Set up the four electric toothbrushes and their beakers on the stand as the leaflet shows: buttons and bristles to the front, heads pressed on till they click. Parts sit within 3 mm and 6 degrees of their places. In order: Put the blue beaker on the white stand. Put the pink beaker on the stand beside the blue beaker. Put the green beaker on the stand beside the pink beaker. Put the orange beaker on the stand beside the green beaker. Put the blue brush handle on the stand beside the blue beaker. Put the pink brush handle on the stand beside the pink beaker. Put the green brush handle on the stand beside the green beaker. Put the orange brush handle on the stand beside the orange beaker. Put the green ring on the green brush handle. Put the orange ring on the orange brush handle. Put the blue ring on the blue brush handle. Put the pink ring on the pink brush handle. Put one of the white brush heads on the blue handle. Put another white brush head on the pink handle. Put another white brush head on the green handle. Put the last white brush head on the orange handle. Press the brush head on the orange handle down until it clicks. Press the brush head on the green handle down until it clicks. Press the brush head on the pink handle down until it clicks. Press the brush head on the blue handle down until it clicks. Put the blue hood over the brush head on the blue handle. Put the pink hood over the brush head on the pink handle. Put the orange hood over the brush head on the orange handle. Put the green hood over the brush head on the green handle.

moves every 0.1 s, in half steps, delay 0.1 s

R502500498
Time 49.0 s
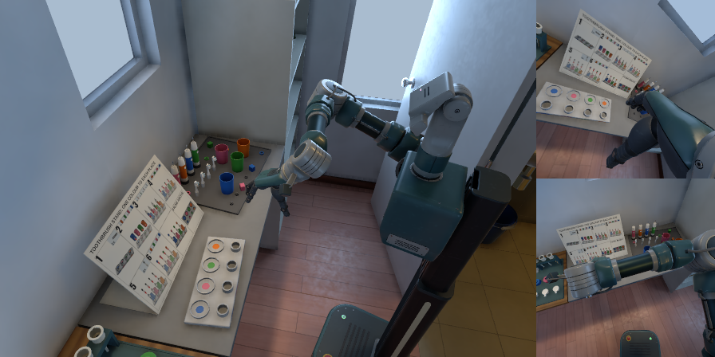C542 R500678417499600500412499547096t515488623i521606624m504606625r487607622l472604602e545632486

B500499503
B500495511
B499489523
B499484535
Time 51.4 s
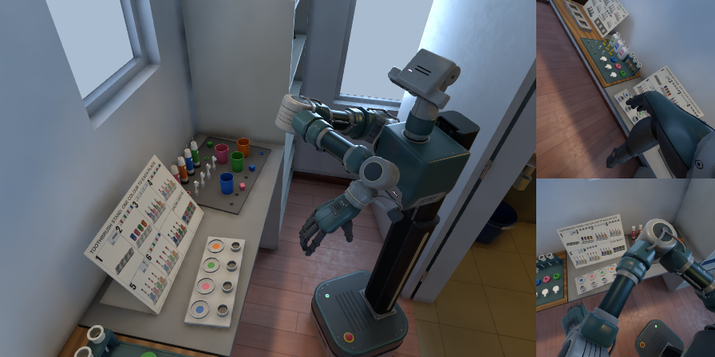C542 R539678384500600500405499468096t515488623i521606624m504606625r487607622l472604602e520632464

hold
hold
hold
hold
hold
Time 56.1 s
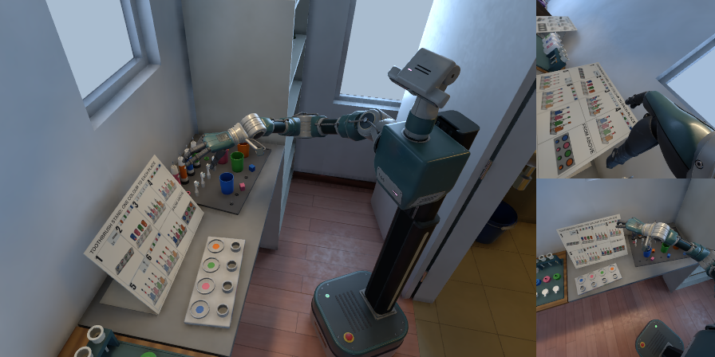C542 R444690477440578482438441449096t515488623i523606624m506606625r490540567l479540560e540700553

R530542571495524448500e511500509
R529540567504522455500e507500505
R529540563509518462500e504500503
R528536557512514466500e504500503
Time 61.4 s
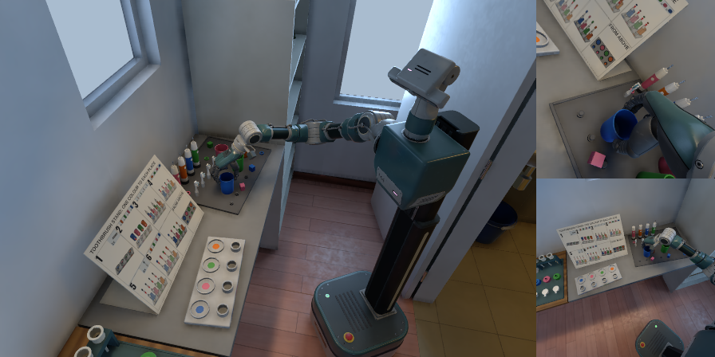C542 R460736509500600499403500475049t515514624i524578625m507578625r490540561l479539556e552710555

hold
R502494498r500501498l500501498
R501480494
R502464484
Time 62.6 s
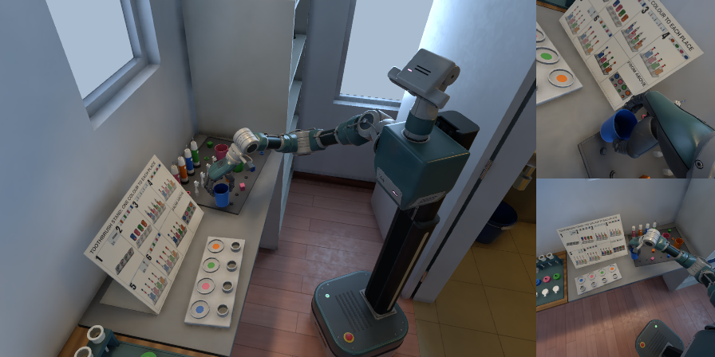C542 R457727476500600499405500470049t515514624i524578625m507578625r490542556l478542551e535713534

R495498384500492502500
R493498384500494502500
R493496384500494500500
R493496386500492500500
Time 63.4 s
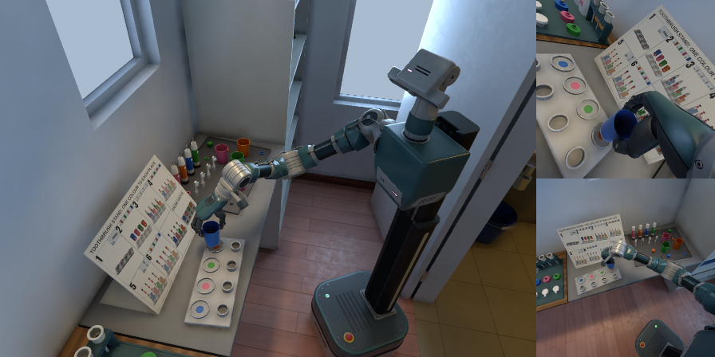C542 R454726429500600500408500460049t515514624i524578625m507578625r490542556l478542551e522710497

R493496384500494502500
R493496386498494502500
R493498386498494502500
R493498390500494502500
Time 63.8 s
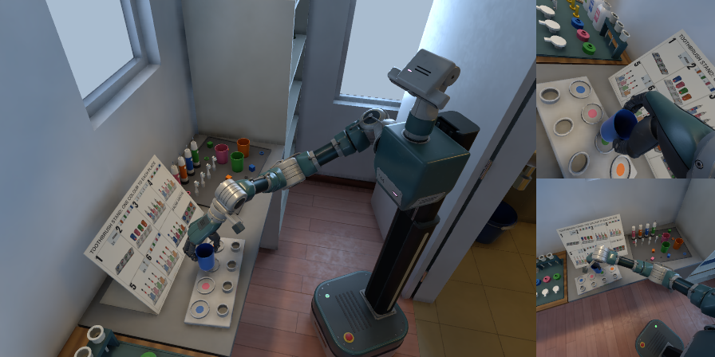C542 R452726406501600500410501456049t515514624i524578625m507578625r490542556l478542551e521704478

R494498396500494502500e499442413
R496498408e498436428
R496502426498496500500e498436442
R497504444e503446449
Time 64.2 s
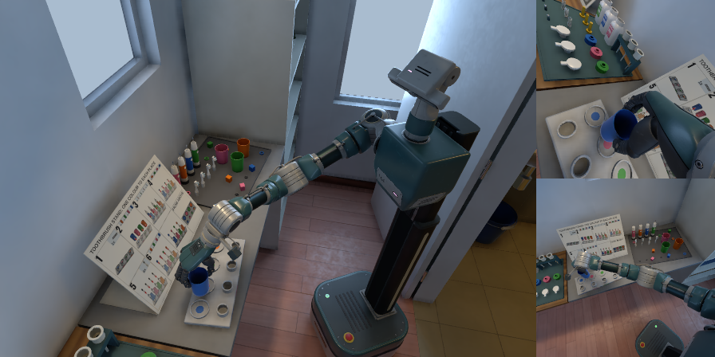C542 R451726387500600501412500453049t515514624i524578625m507578625r490542556l478542551e521695465

R497508462e507460459
R501510474e508474471
R502510488e504486483
R501506496e501490494
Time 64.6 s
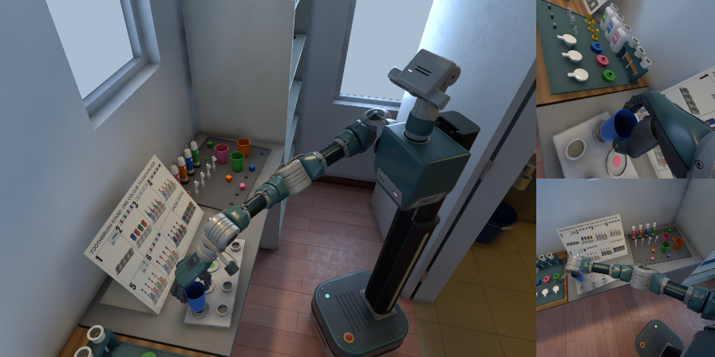C542 R450728378500600501412501452049t515514624i524578625m507578625r490542556l478542551e521686457

hold
Rt502518498r500501500
hold
hold
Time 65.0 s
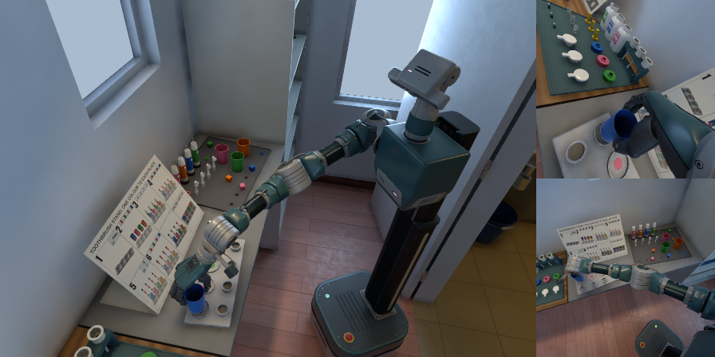C542 R450729377500600500412500452049t515514624i524578625m507578625r490542556l478542551e521685457

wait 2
R504498501
hold
R504500501
R504500501
hold
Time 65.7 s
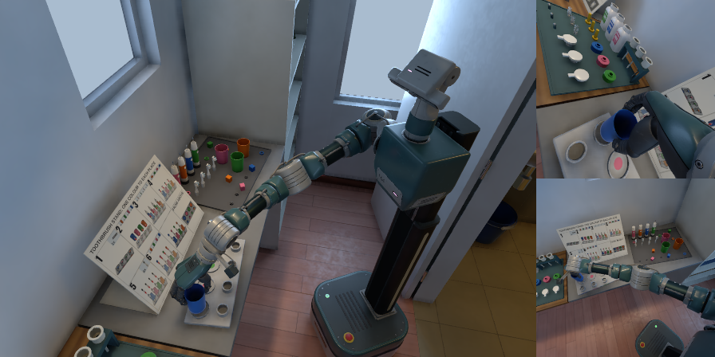C542 R450729377500600500412500452049t516514625i524578625m507578625r490543556l478542551e521685457

R504498501
R510498501500498500500
R514500498
R512506498500498500500e499498504
R506512499e496490503
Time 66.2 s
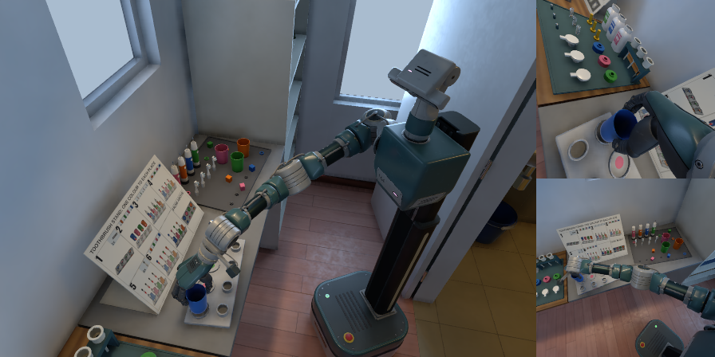C542 R451729377500600500413500451049t516514625i524578625m507578625r490543556l478542551e521686458

R502514502
R502514502
R504514501
R504512499e499494496
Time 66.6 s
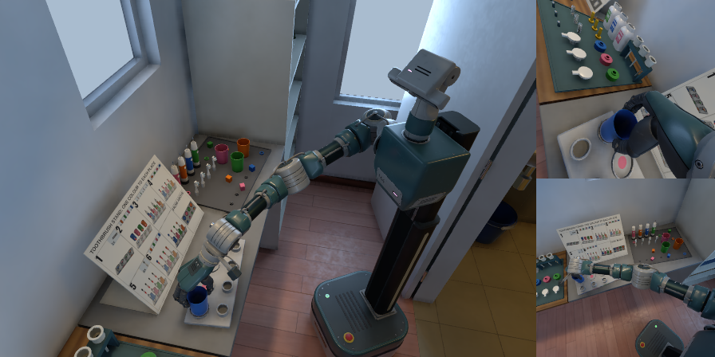C542 R452732377500600500413500451049t516514625i524578625m507578625r490543556l478542551e521686459

hold
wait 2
Rt500514498i499493499m499493498
Rt500505500i500498500m500498500
Rt500499500i500501500m500501500
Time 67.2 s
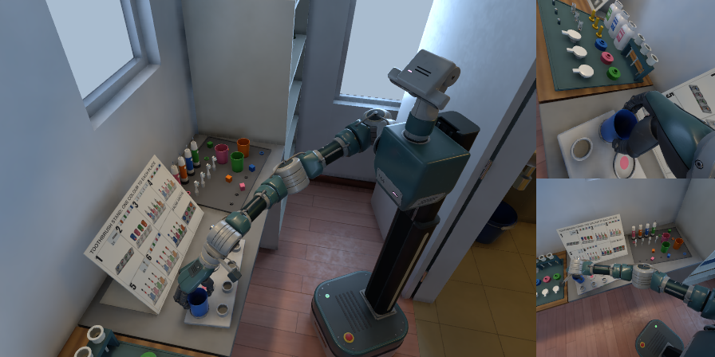C542 R452734377500600500413500451051t515513625i524579626m506578626r490543556l478542551e520686459

Rt500499500i500501500
Rt500498500i500502500m500502500
Rt500498500i500502500m500502500
Rt500495500i500505500m500506500r500499501l500499501
Ri500505500m500506500r500500503
Rr500499504l500499504
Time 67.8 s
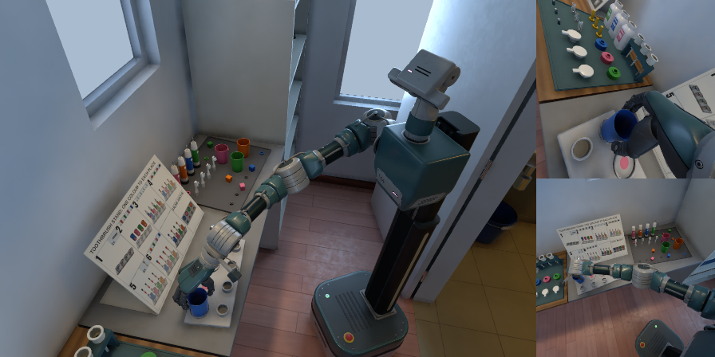C542 R452734377500600500413500451060t515509625i524584626m506583626r490542557l478541551e520686459

Rt500499500l500499504
R504496501t500497500i500503500m500503500r500497504l501499506
R504480501t500495500i500506500m500505500r500498504
R503464504r500498503l501499504e491476505
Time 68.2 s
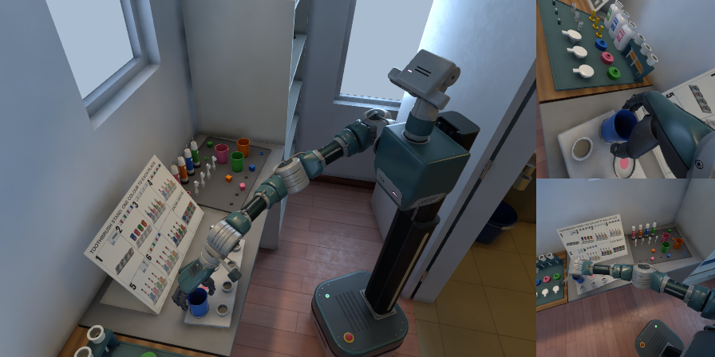C542 R452733377500600500413500450067t515505625i524587626m506588626r490540562l479539557e520686459

R502456516r500500502l500500502e485480520
R503460534500502502500r500500502l500500501
R504474560500504500500
R503486582500506500500
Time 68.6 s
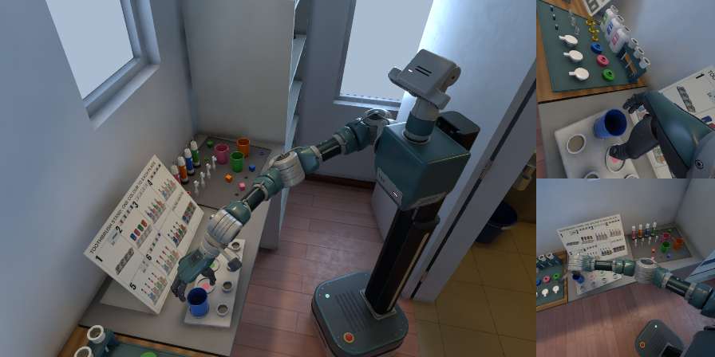C542 R452725381499600500413499451074t515502625i524592626m506591626r490540565l479539560e517683464

R501496601500508500500r500501501
R502498609500508500500
R503498613502508498500
R505498614502508498500
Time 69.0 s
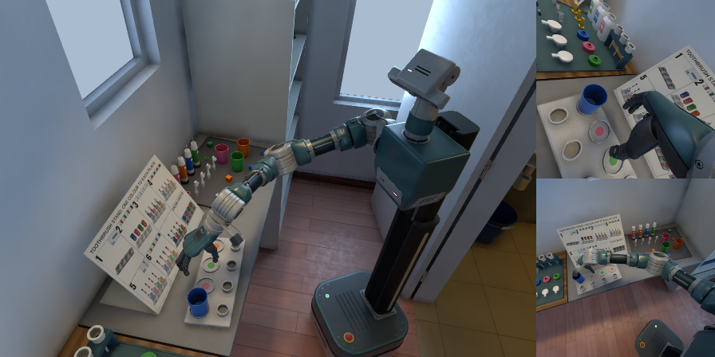C542 R451724402499600500410499456074t515502625i524592626m506591626r490540566l479539560e513689484

R503498613502510498500e503510600
R503498613500510500500e507506600
R503500613500510500500e513504595
R503500613500510500500
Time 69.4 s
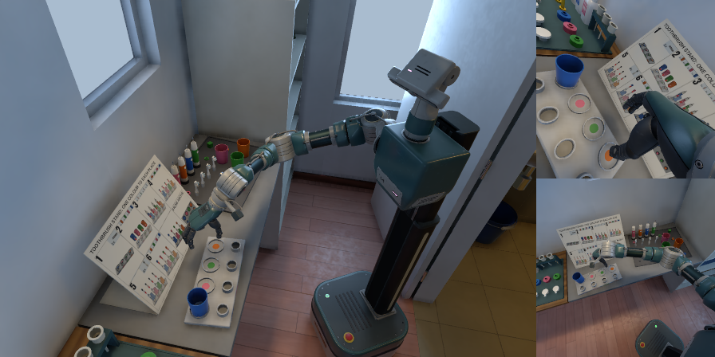C542 R451724425499600500407499462074t515502625i524592626m506591626r490540566l479539560e513692505

R503498613502510498500
R503498613502510498500
R503498611500510500500
R503498611500510500500
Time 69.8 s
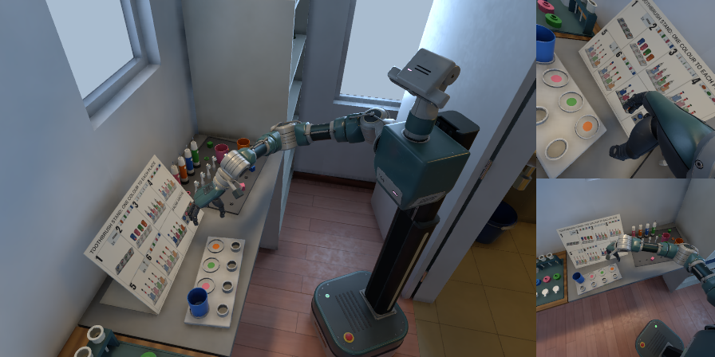C542 R451724449500600500405500469074t515502625i524592626m506591626r490540566l479539560e518693524

R503496611500510500500
R503496613502510500500e537478578
R503498613502512500500e540474575
R501496611500512500500
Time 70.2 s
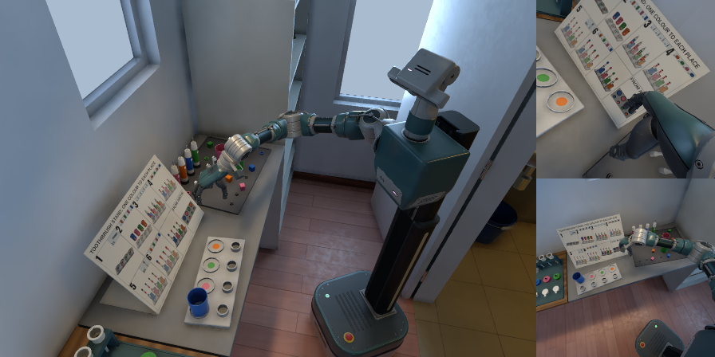C542 R451724472499600500403499476074t515502625i524592626m506591626r490540566l479539560e525690541

R503498611500510500500
R503498611500510500500
R503498613500510500500
R501496613500512500500
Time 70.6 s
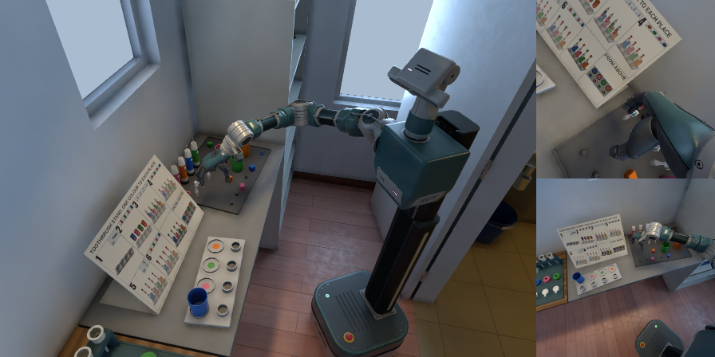C542 R451724495499600500401499484074t515502625i524592626m506591626r490540566l479539560e535685555

R503496611500510500500
R503496611500510500500
R503498613500510500500
R503496611500510500500
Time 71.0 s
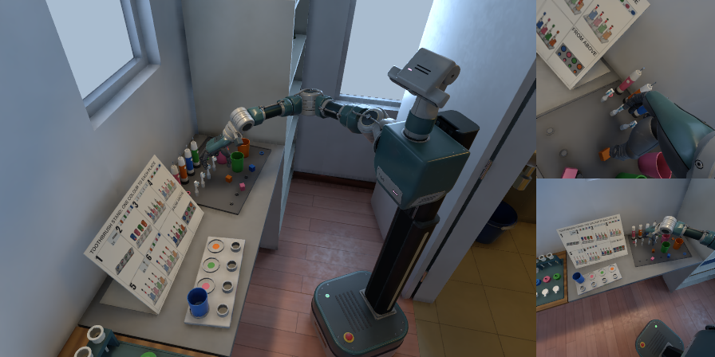C542 R450723519499600499400499491074t515502625i524592626m506591626r490540566l479539560e545678566

R503498611500510500500
R502496607500508500500
R501496599500508500500
R501498587502506500500
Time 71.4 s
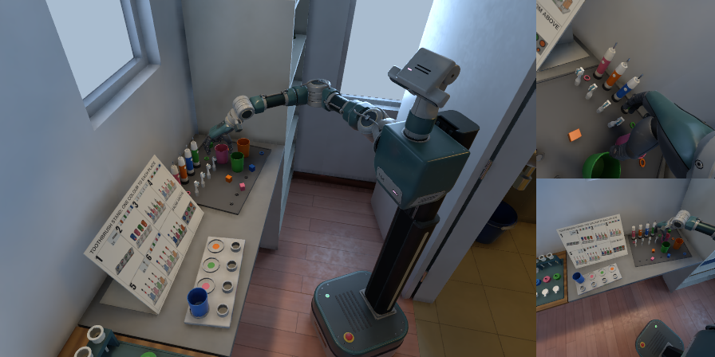C542 R450723541500600499400500497074t515502625i524592626m506591626r490540566l479539560e552671572

R502502572502504500500
R504506558500504500500
R503508540
R503510524
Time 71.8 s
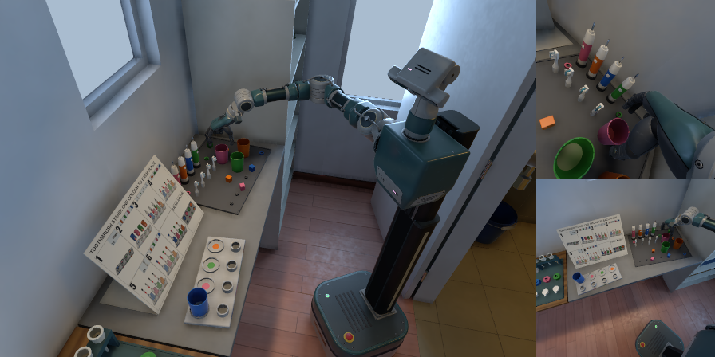C542 R450724556500600499400500500074t515502625i524592626m506591626r490540566l479539560e556668574

R501508510502502500500
R503506504
hold
hold
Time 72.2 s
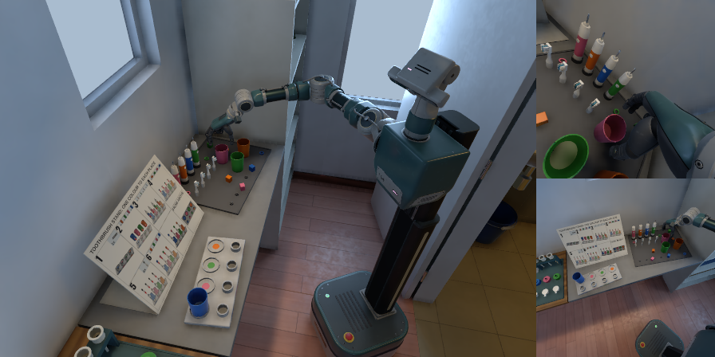C542 R450726558500600500400500501074t515502625i524592626m506591626r490540566l479539560e556668574

hold
hold
hold
R501496496
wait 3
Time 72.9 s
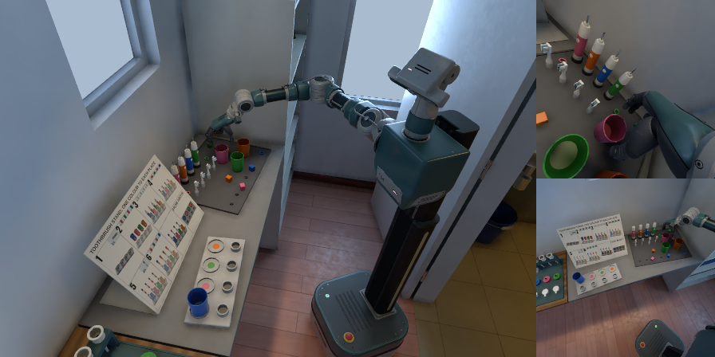C542 R450726558500600500400500502074t515502625i524592626m506591626r490540566l479539560e556668574

R501508496
R501518494500498502500t500501500i500498500m500497500
R501528494t500503500i500496500m500495500
R502530498i500496500m500495500
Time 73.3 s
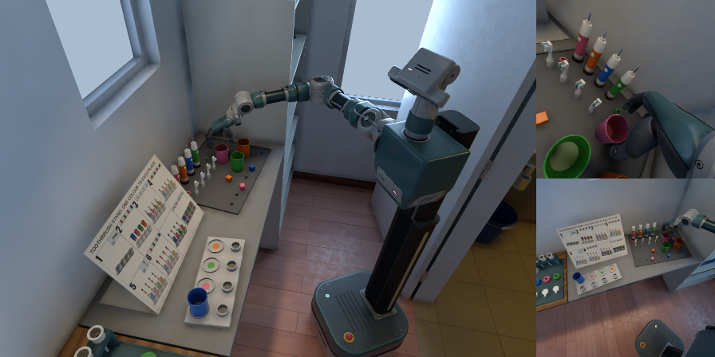C542 R450729557500600500400500501071t515503625i524590626m506588626r490540566l479539560e556669573

R502530498t500503500i500496500m500495500
R504526499t499503500i500496500m500495500
R504514497t499503500i500496500m500495500
R504504499t500503500i500495500m500495500
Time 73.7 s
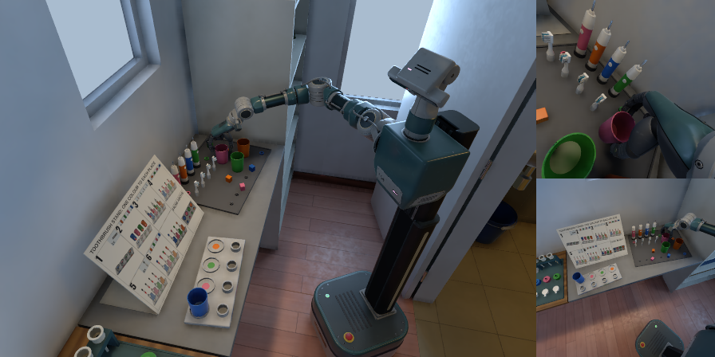C542 R450735557500600500400500501062t515506625i524584626m506582626r490540566l479539560e555671573

Rt500503500i500495500m500495500
Rt500503500i500495500m500495500
Rt500503500i500495500m500494500
Rt500504500i500495500m500494500
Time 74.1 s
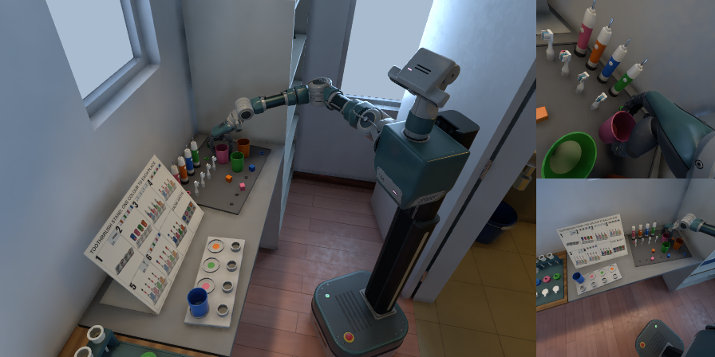C542 R450735557500600500400500501054t515509625i524579626m506577626r490540566l479539560e555671573

Rt500499500i500494500m500500499
Ri500498500
Rt500507500i499498500m500496499r500500499
Rt501515499i499495499m500492499r500500497l500500497
Rt501520498i499492498m500490498l501500497
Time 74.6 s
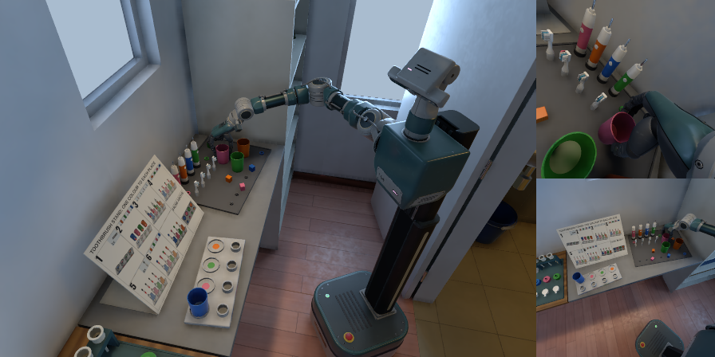C542 R450735557500600500400500501052t515508625i524575626m506575625r490540566l479539560e555671573

Rr500500497
Rt501519497i499491498m500490497r500500497l501501498
Rt501519498l500500498
R502494498r500500497l500500498
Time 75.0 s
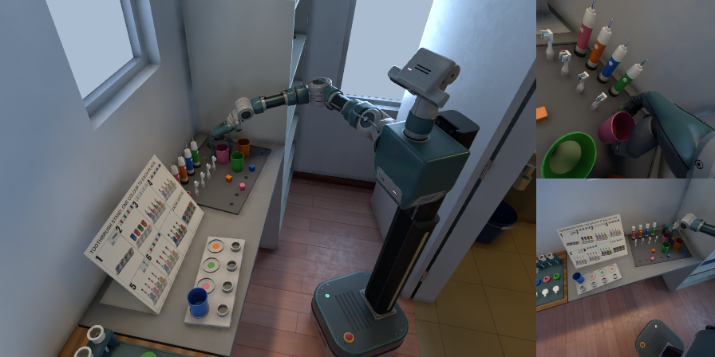C542 R450735557500600500400500501049t515510624i524575625m506574625r491540562l479540556e555671573

R504478497i499491499l500500498
R504458497r499500497l500501498
R504432497
R503416494r500501498l500501498
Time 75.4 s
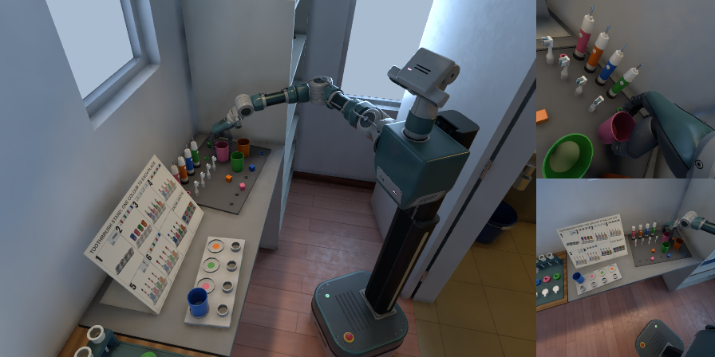C542 R450730557499600500400499501049t515510624i524575625m506574625r490540559l479540553e555669573

R504414481
R505426463
R503442435r499501499l500501499
R504458411
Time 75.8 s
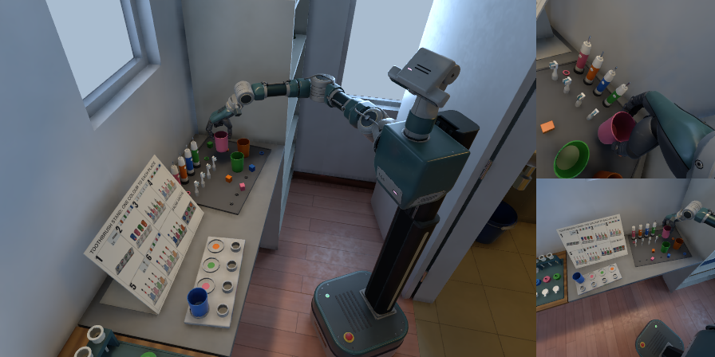C542 R450714553499600500400499501049t515510624i524575625m506574625r490541557l479541552e556667574

R504474393e465522480
R503484387r500501499e458522475
R503494383e456532470
R505500382e453538464
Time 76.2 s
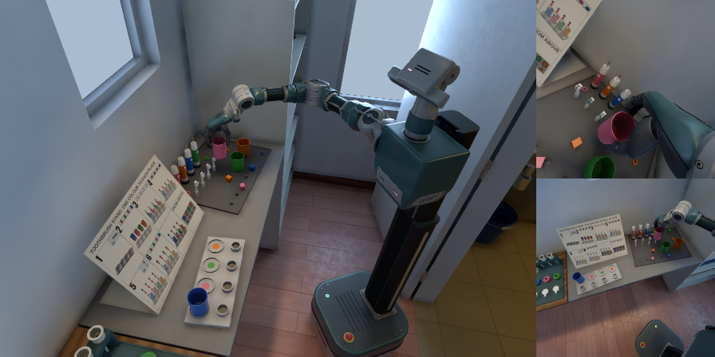C542 R450709531499600500400499501049t515510624i524575625m506574625r490542556l478542551e550671570

R505506384500500498500e450538458
R503506385e448530455
R503510385e447532449
R505512382
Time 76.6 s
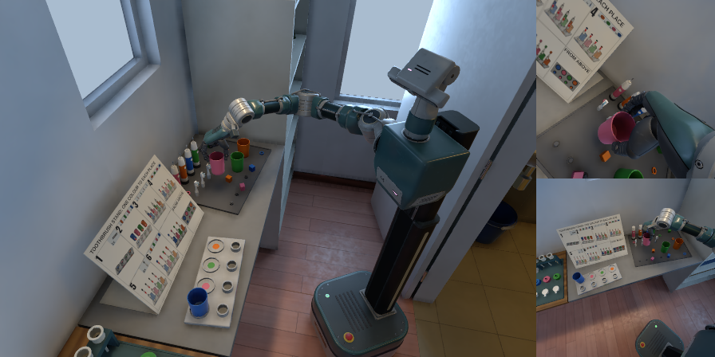C542 R450710507500600500400500501049t515510624i524575625m506574625r490542556l478542551e539678562

R505514384
R503514385
R503512385
R503512385
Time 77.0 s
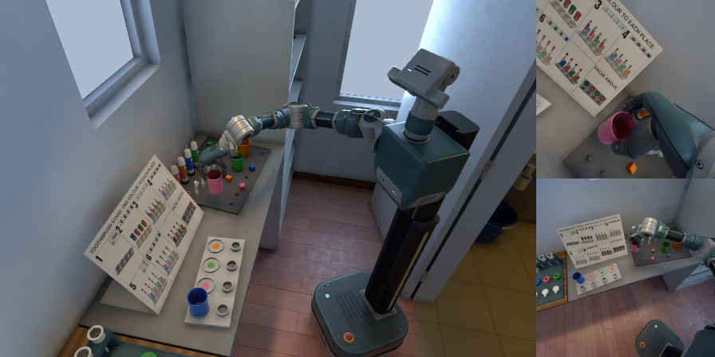C542 R451713484500600500400500501049t515510624i524575625m506574625r490542556l478542551e529685549

R505514384
R503514385e461514416
R505514384
R503512385
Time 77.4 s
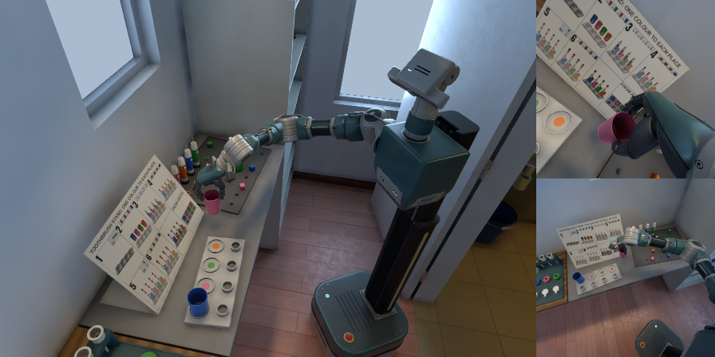C542 R451716460500600500400500501049t515510624i524575625m506574625r490542556l478542551e520689532

R505514384
R503512385
R503512385
R503514385e487496401
